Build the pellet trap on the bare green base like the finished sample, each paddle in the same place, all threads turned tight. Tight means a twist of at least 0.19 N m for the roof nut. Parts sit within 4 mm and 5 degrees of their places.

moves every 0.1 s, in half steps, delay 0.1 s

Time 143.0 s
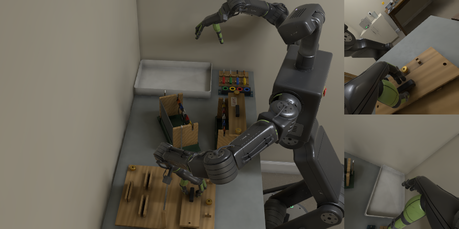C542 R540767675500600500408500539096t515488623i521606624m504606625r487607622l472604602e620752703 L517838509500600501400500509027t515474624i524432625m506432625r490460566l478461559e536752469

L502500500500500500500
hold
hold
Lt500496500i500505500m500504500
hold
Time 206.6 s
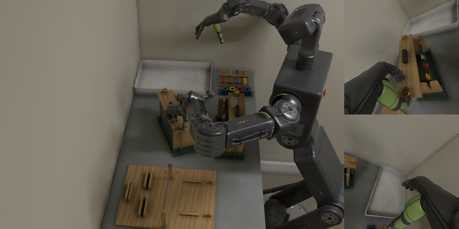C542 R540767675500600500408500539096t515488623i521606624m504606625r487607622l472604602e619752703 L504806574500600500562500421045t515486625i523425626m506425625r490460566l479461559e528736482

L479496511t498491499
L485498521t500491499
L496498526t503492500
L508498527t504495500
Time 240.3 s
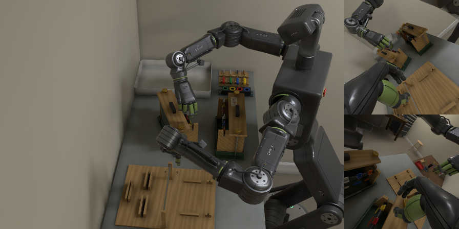C542 R513797581501600500529500404030t515524624i523569626m506569625r490540566l479539559e560745650 L505789511499600499479499402030t515476624i523430625m506431625r490460566l479461559e560754452

R472504462499546504500e498500491
R482502473499534504500e498504493
R490500483498522501500e496510493
R496498493500512502500
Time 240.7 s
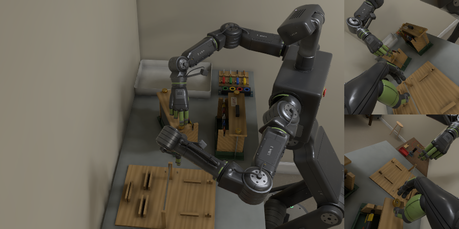C542 R507799574500600499499499400030t515524624i523569626m506569625r490540566l479539559e560746648 L505789511500600499479499402030t515476624i523430625m506431625r490460566l479461559e560754452

R499498498500506502500
hold
hold
hold
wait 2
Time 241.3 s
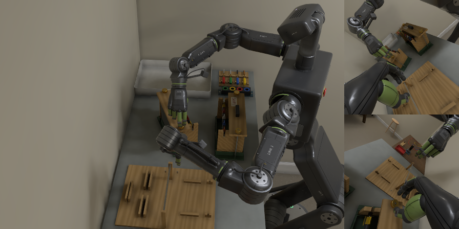C542 R507799573500600499495499400030t515524624i523569626m506569625r490540566l479539559e560747648 L505789511500600499479499402030t515476624i523430625m506431625r490460566l479461559e560753452

R502498500
hold
R502498500
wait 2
R504510501
R502522500
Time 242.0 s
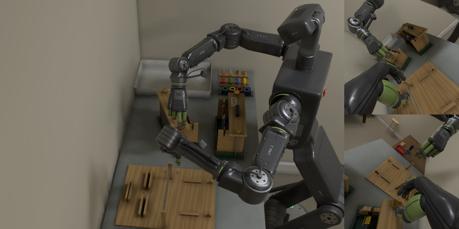C542 R506799573500600499495499400030t515524624i523569626m506569625r490540566l479539559e560747648 L505789511500600499479499402030t515476624i523430625m506431625r490460566l479461559e560753452

R501526502
R501522502
R502518500
R504514501502502500500e497520495
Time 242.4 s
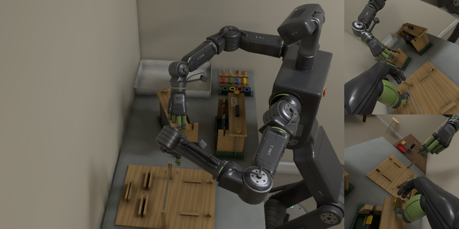C542 R506805573500600499495499400030t515524624i523569626m506569625r490540566l479539559e560750648 L505789511500600499479499402030t515476624i523430625m506431625r490460566l479461559e560753452

R504506501e499514496
hold
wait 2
Rt500504500i500494500m500495500
hold
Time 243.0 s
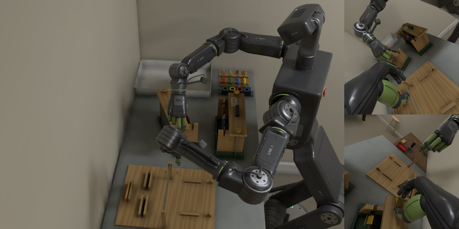C542 R506806573500600500494500400030t515524624i523569626m506569625r490540566l479539559e560752648 L505789511500600499479499402030t515476624i523430625m506431625r490460566l479461559e560754452

Rt500504500i500494500m500495500
Rt500504500i500495500m500495500
Ri500499500
Rt500506499i499495499m500497499
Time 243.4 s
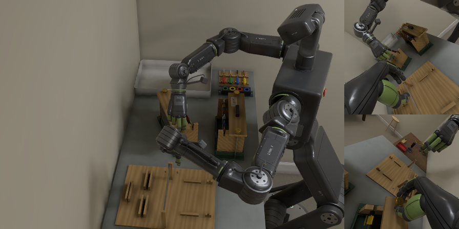C542 R506806573500600500494500400020t515528624i524563626m506563626r490540566l479539559e560752648 L505789511500600499479499402030t515476624i523430625m506431625r490460566l479461559e560754452

Rt502522492i498488495m499491495r500500498l500500498
Rt504536483i497480492m499484491r500500497
Rt504538481i497479491m499482491l501500497
R502498500498500501500t504538481i497478491m499481491r500500497
Rt504538481i496477491r500500497l501501498
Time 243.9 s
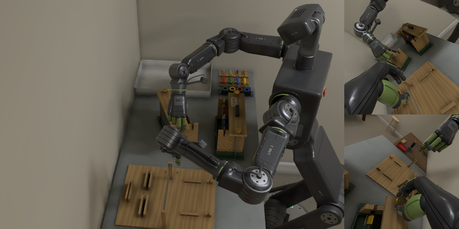C542 R506807573500600500494500400015t516532624i524562625m506562624r490540563l479539557e560752648 L505789511500600499479499402030t515476624i523430625m506431625r490460566l479461559e560754452

Rt504537482i496478491m500483492l501501498
R504498499500506500500t503533485i496480492m501485493r500500497l500500498
R504498499500516500500t502528488i498483493m501488494l500500498
R506498499500526500500t502524491i495486495m500490495r500501497l500500498
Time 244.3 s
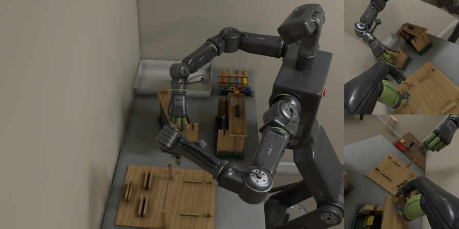C542 R506806573499600499490499400014t515531624i526561625m505561625r490540560l479540554e560752649 L505789511500600499479499402030t515476624i523430625m506431625r490460566l479461559e560754452

R508498500500530500500t502520493i496489496m501492496r500501497l500501498
R506498499500532500500t504518494i497490497m501492497l500501498
R504498501500532500500t506517495i498491497m500492497r500501498
R504498501500526500500t507519494i498490497m499490496l500501499
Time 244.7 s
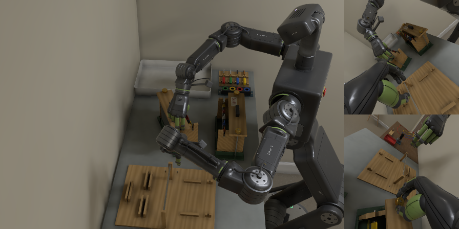C542 R507806573499600499469499405016t512531624i524560625m507563625r490541557l478541552e561747652 L505789511500600499479499402030t515476624i523430625m506431625r490460566l479461559e560754452

Rt507522493i498489496m499489496r499501499
Rt507524491i497488495m500488495r499502499
Rt508526490i497486495m500487494
hold
Rt504514496i499493498m499493497
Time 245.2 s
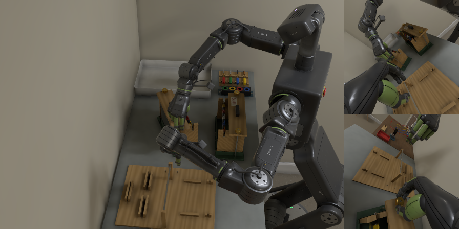C542 R507806573499600499461499408016t513531624i524561625m506562625r490543556l478542551e562744653 L505789511500600499480499402030t515476624i523430625m506431625r490460566l479461559e560754452

Rt499500500i500499500m499500500r500499500
Rt500498500i500502500m500502500
Rt500496500i500504500m500504500
R504498501t502494500i500508500m501506500r500499502l500499501
Rt502495500i499508500m500506500r500499506l500500503
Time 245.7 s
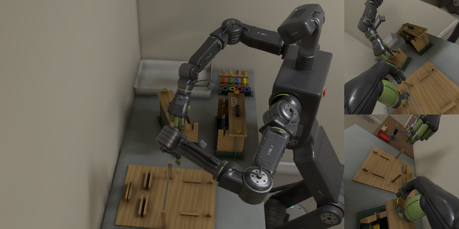C542 R507806573499600499461499408022t512527624i524564626m506566625r490542556l478542551e562744653 L505789511499600499479499402030t515476624i523430625m506431625r490460566l479461559e560754452

Rt502498500i499505500m500503500r500500505l500499504
Ri499501500r500499503
R501498502500490502500t501501500r500500502l501498505
R500498502500470500500r500500502l501498503
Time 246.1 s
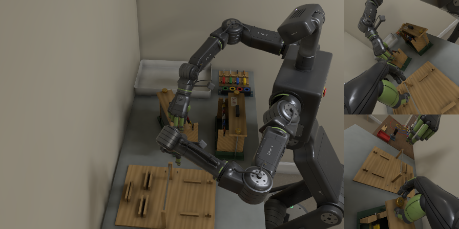C542 R507806573499600499462499408030t514524624i523570626m506570625r490541561l478541555e562744653 L505789511500600499479499402030t515476624i523430625m506431625r490460566l479461559e560754452

R498498501500448500500r500500502l501499503
R500498500500426500500r500500502l500500502
R504496501500424500500r500500502
R504496499498436500500r500500502
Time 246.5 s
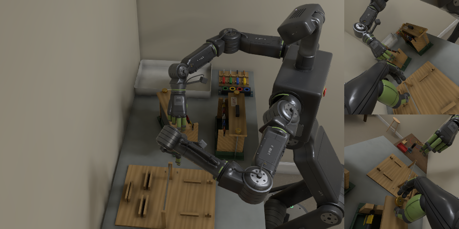C542 R506807573500600499503499400030t514525624i523569626m506570625r490541564l478539559e559752647 L505789511500600499479499402030t515476624i523430625m506431625r490460566l479461559e560753452

R504496501500456500500
R506498501l501500500
hold
R503498503500500502500
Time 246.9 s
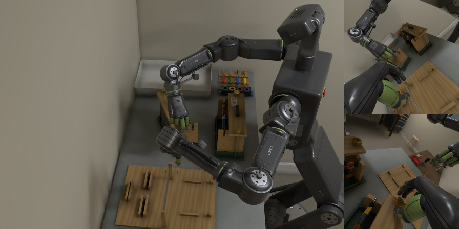C542 R506806573500600499529499404030t514525624i523569626m506570625r490541565l479539560e557755638 L505789510500600499479499402030t515476624i523430625m506431625r490460566l479461559e560754452

hold
R502498500500500500500
hold
hold
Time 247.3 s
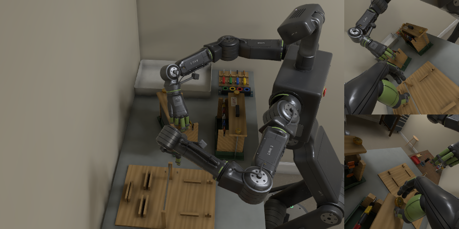C542 R506806573500600499529499404030t514525624i523569626m506570625r490541565l479539560e557755638 L505789511499600499479499402030t515476624i523430625m506431625r490460566l479461559e560754452

Rt501509500i500494499m500496500
Ri500494499
Rt500503500i500495500m500496500
Rt500497500i500497500m500495500
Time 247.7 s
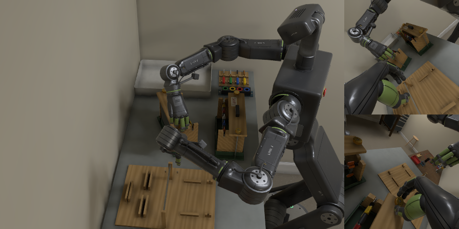C542 R506806573500600499529499404021t515529624i523564625m506566625r490541565l479539560e557755638 L505789511500600499479499402030t515476624i523430625m506431625r490460566l479461559e560754452

Ri500502500
Ri500502500m500496500
Rt501514497i499494499m500496498r500500499l500500499
Rt502525492i499487496m500492495r500500497l500500497
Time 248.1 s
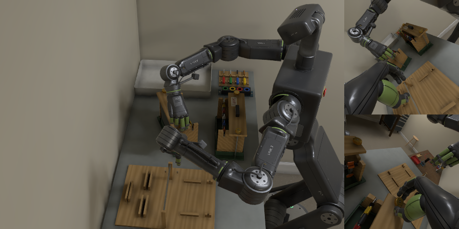C542 R506806573500600499529499404022t515526624i523565625m506562625r490541565l479539559e557755637 L505789511500600499479499402030t515476624i523430625m506431625r490460566l479461559e560754452

Rt502521494i499490497m500493496
R504500501t502520493i499491497m500492496r500500497
R504500499502500500500t502523491i498488496m499490495r500500497l501501498
Rt503528489i498486495m499488495l501501498
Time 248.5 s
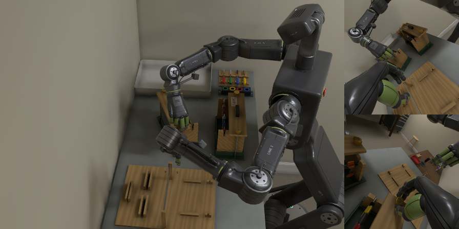C542 R506807573500600499528499404017t515530624i524562625m506562624r490541562l479539557e557755637 L505789511500600499479499402030t515476624i523430625m506431625r490460566l479461559e560754452

R504498499500510500500t503531487i497484494m499486494r500500497l501501498
R504498501500526500500t504535484i497483493m500485493l500500498
R506498501500538500500t505539481i497481493m500484492r500501497l500500498
R506500501500546500500l500500498
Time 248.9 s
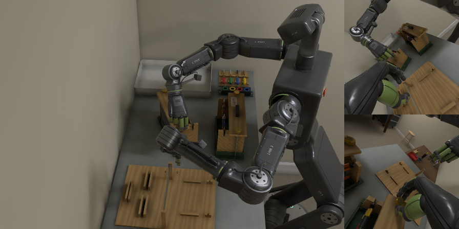C542 R506807573500600500516500401015t513531624i523561624m506561624r490541559l479540554e558754640 L505789511500600499479499402030t515476624i523430625m506431625r490460566l479461559e560754452

R506500501500550500500t508538482i497483493r500501498l500501498
R506498501500550500500t510535484i497486494
R504498501500538500500t511531486i497488495m498486494r500501499l500501499
R504498501500518500500t511528489i497490496m499487495l500501499
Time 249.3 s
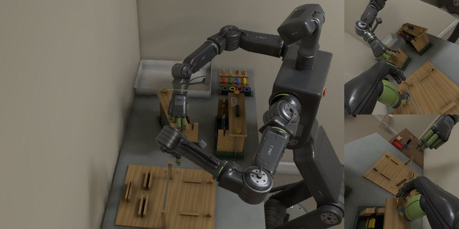C542 R507806573500600500481500402015t510531623i524559624m507562624r490542557l478541552e560750650 L505789511500600499479499402030t515476624i523430625m506431625r490460566l479461559e560754452

Rt511526490m499488495r499501499
Rt510525490
Rt510525491i498489496
Rt505513496i499494498m500494497
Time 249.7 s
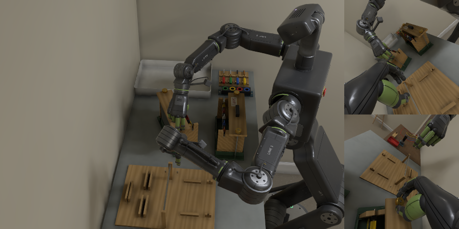C542 R507806573500600499477499403016t513531624i523561625m506562624r490543556l478542551e561749651 L505789511500600499479499402030t515476624i523430625m506431625r490460566l479461559e560754452

Rt499500500i500499500m501500500r501500500
Rt499498500i500502500m500502500
Rt499496500i500504500m500504500
Rt501494500i500507500m500507500r500499502l500499501
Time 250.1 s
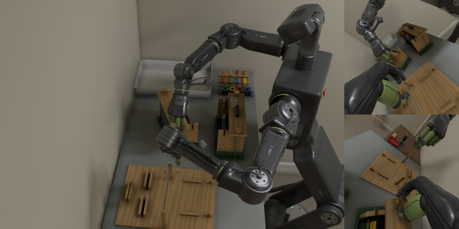C542 R507806573500600499477499403020t511528624i524562625m506564625r491543556l478542551e561749651 L505789511500600499479499402030t515476624i523430625m506431625r490460566l479461559e560754452

Rt503495500m500507500r500498506l501497503
Rt503498501m500503501r499499505l500499504
Rl500499503
R501498502500490502500r500500502l500501504
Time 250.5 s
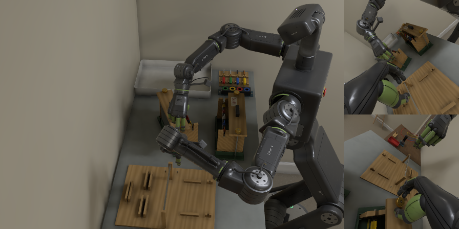C542 R507806573500600500477500403031t514523624i524569625m506571625r490541561l478540554e561749651 L505789511499600499479499402030t515476624i523430625m506431625r490460566l479461559e560754452

R500498502500470502500t501501500m500499500r500500502l501499504
R500498502500446500500r500500502l501499504
R500498500500426498500r500500502
R502498499500424500500r500500502
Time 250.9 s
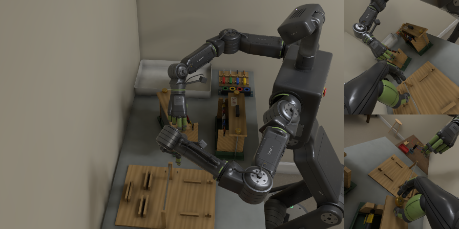C542 R506807573500600500505500400030t515525625i524569625m506570625r490541563l479539559e559752647 L505789511499600499479499402030t515476624i523430625m506431625r490460566l479461559e560754452

R505498497500436500500r500500502
R504498501500458500500
R505496503500480500500r500499501
hold
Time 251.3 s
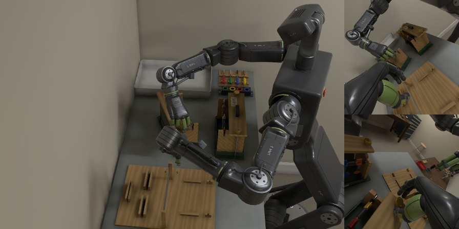C542 R506807572500600500544499410029t515525625i524569625m506570625r490541565l479539559e556755630 L505789510500600499479499402030t515476624i523430625m506431625r490460566l479461559e560754452

R503498503
hold
hold
hold
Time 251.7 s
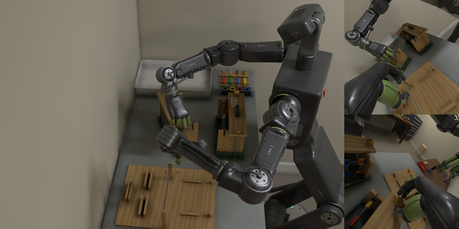C542 R506807573500600500545499411029t515525625i524569625m506570625r490540566l479539559e556755629 L505789511499600499479499402030t515476624i523430625m506431625r490460566l479461559e560753452

Rt500505500i500496501m500495500
hold
Rt500505500i500495500m500495500
Rt500500499i500494500m500495500
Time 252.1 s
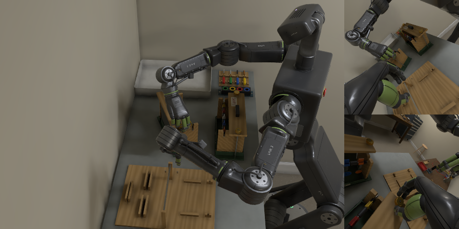C542 R506807573500600500545500411022t515528625i524566626m506565625r490540566l479539559e556755629 L505789511500600499479499402030t515476624i523430625m506431625r490460566l479461559e560754452

Rt501505499i500496499m500498499
Rt502521493i498490497m499492496r500501498l500500498
Rt504536485i497484493m499486492r500500497
Rt505541479i497480491m499483491l501500497
R504496499500500502500t505539480r500500497
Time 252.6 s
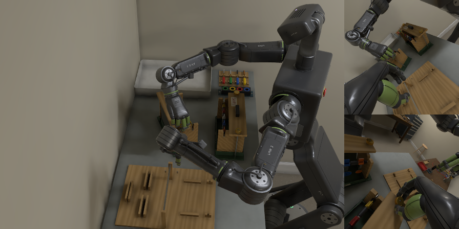C542 R506807573500600500545500411016t515531624i524562625m506562624r490540564l479539558e556755629 L505789511500600499479499402030t515476624i523430625m506431625r490460566l479461559e560754452

Rt505539480i496479491m500483492r500500497l501501497
hold
R506496499t504536482i496480492m499484493r500500497l500500498
R506496499500504502500t504534484i498482493m498486494l500500498
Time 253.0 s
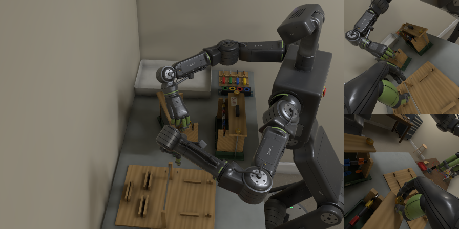C542 R506807573500600500545500411015t515531624i523562625m507562624r490540561l479540555e556755630 L505789511500600499479499402030t515476624i523430625m506431625r490460566l479461559e560754452

R506496501500520502500t503531487i498484494m499488495r500501497l500500498
R506496499500540500500t503528489i498485495m500489496l500501498
R508496500500552500500t504526490i498486495m500490496
R508496500500558500500t505524491i498488496m500490496r499501499l500501499
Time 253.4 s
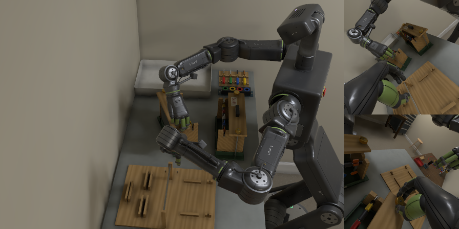C542 R506807573499600500531500405015t513531624i523562625m506562625r490541558l479540552e557755637 L505789511500600499479499402030t515476624i523430625m506431625r490460566l479461559e560754452

R506496499498560500500t507522492i498491497m500491496l500501499
R504496499498556500500t508521493i498492497m500491496r500501499
R504496499498534500500t509520493r500501499
R504496499500512502500t510522493i498491497m500490496
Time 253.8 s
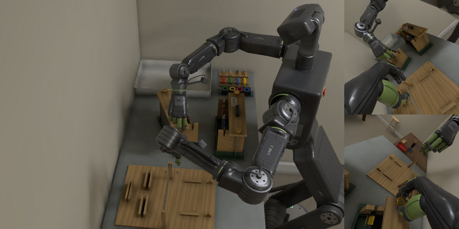C542 R507807573500600500489500401016t510531624i524561625m506563625r490542557l478541551e560751649 L505789511500600499479499402030t515476624i523430625m506431625r490460566l479461559e560754452

R504496499t510524491i498490496m500489495r500501499
Rt511527490i498489496m500488495
Rt508521493i498491497m499491496
Rt503507498i499497499m500497499
Rt500499500i500501500m500501500
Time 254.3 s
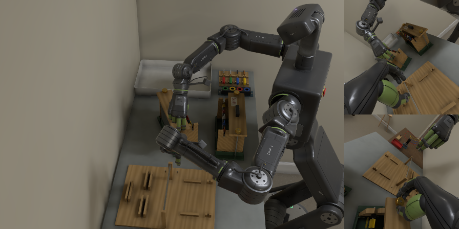C542 R507807573499600499484499401016t510531624i524560625m506563625r490543556l478541551e560750650 L505789511500600499479499402030t515476624i523430625m506431625r490460566l479461559e560754452

Rt500497500i500503500m500503500
Rt501495500i500505500m500505500
Rt504495500i500507500m500507500r500499502l500500503
Rt505496500m500504500r500498506l500499503
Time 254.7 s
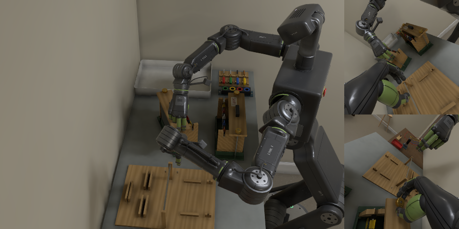C542 R507806572499600499484499401024t510526624i524564625m506567625r490543556l478541551e560750650 L505789511499600499479499402030t515476624i523430625m506431625r490460566l479461559e560754452

Rt504499500r500499505l501498506
R501498502500498500500r500499503
R501498502500486500500r500498503l500500503
R500498502500470500500r500498503l500500502
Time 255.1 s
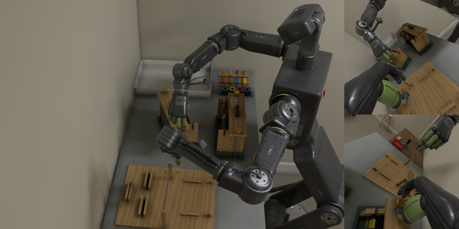C542 R507806573499600500486499401030t514524624i524569625m506570625r490541561l479539557e560750650 L505789511500600499479499402030t515476624i523430625m506431625r490460566l479461559e560754452

R500500502500452500500r500499503l500500502
R500498500500442500500
R504498499500446500500r500501501
R504498501502458500500r500501501
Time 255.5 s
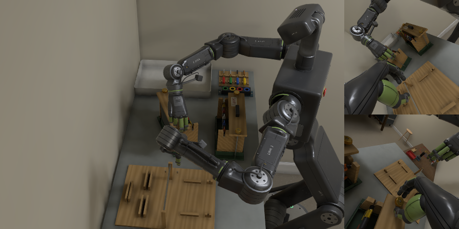C542 R506807573499600499521499402030t514524624i524569625m506570625r490539565l478540559e558754642 L505789511500600499479499402030t515476624i523430625m506431625r490460566l479461559e560754452

R503498503502478500500r500501501
R504496501500492500500
hold
hold
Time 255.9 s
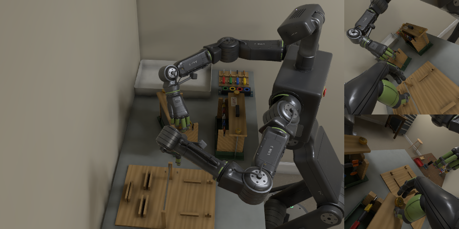C542 R506807573500600500536500407030t514524624i524569625m506570625r490540566l479540559e557755635 L505789511500600499479499402030t515476624i523430625m506431625r490460566l479461559e560754452

Rt501504501i500496501m500495501
Rt501503500i500499500m500499500
Rt502516496i499493498m500493497r500500498l500500499
Rt500504500i500494500m500495500r500500501l500499501
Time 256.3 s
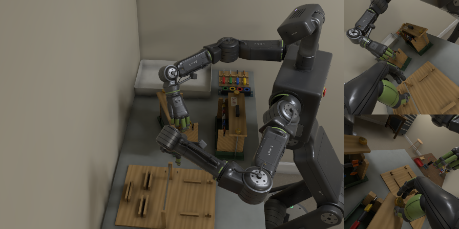C542 R506807573500600500536500407025t515527624i524566625m506567625r490540566l479540559e557755634 L505789511500600499479499402030t515476624i523430625m506431625r490460566l479461559e560754452

Rt500498501i500497501m500497501
Rt500501500i500501500m500502501r500500501
Rt502520494i499494497m500495497r500500498l501501498
Rt504535485i498486494m499487493r500500497
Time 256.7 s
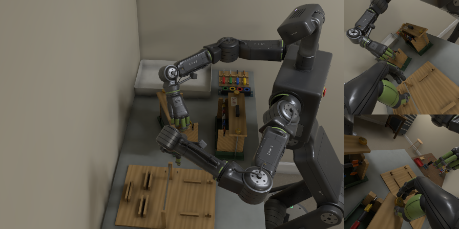C542 R506807573499600500535500407021t515528624i524564625m506564625r490540566l478539560e557755634 L505789511500600499479499402030t515476624i523430625m506431625r490460566l479461559e560754452

R504498501t505539481i497483493m499483492r500500497l501501497
Ri497482493r500500497l501500497
Rt506537481i497480492m500482492r500500497
Rr500500497l500500498
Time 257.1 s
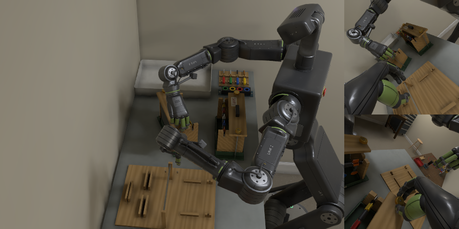C542 R506807573499600500535500407016t514532623i523563624m506563624r491540562l479540556e557755635 L505789511500600499479499402030t515476624i523430625m506431625r490460566l479461559e560754452

R506498499498504500500r500500497l500500498
R508498500498518500500
R508498500500534500500t506537482i496482493m498483492r499501497l500501498
R510498500500544500500
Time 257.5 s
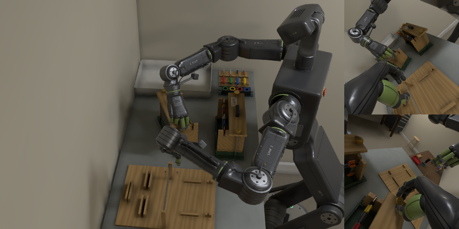C542 R506807573499600499527499404016t513532623i525562624m508563624r491540559l479540554e557755637 L505789511500600499479499402030t515476624i523430625m506431625r490460566l479461559e560754452

R510498500500548500500t508535484i496484494l500501498
R508498500500550500500t511533485m499484493r500501499
R507496498498546500500t513531486i497486495m499485493r500501499l500501498
R504496499498530500500t512528489i497489496m499486494r500501499
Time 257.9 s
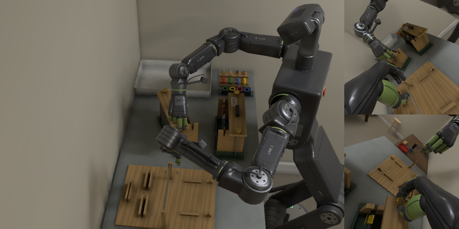C542 R507807573499600500493499400015t509532623i524560624m507563624r490541557l479541552e560752648 L505789511500600499479499402030t515476624i523430625m506431625r490460566l479461559e560754452

Rt513528489r500501499
R504498499t513528488r500501499
Rt513528488i498489496r500501499
Rt509522492i499492497m499489495r500501500
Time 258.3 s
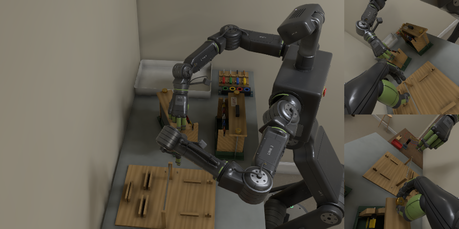C542 R507807573499600499484499401016t512531623i523561624m507563624r490542556l478542551e560750651 L505789511500600499479499402030t515476624i523430625m506431625r490460566l479461559e560754452

Rt502508498i500497499m500496499r500500501
Rt498499500i500501500m500501500r500499500
Rt499497500i500503500m500503500
Rt500496500i500505500m500505500
